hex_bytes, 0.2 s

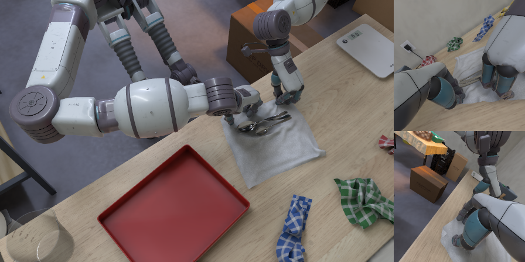R 133 918 590, 0 100 0, 79 0 61, 43, tips 21 26 154, 30 90 155, 5 90 155. L 273 919 651, 0 100 -1, -65 0 76, 0, tips 19 -51 153, 31 -58 153, 7 -64 155. Base. Camera 1790, 0 87 50, 100 0 0

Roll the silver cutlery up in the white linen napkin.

80080081A800800800A2A8008008008008008008008008007FF800818800800800FFF800800800800800800800800800800800800
